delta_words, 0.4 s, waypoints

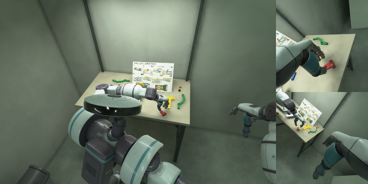R 502 690 486, 0 100 0, 0 0 100, 119, tips 21 -14 152, 30 130 154, 6 130 155. L 159 1006 893, 0 100 0, -81 0 -59, 36, tips 22 -30 153, 34 -87 155, 9 -86 154. Base. Camera 1075, -4 67 74, 100 6 0

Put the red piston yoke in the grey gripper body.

R left 1 up 1 tipaway 0t500500500i500500500m500500500 L left 2 down 51 near 1 tipaway 0 open 1t500500500i500500500m500500500 B500500500
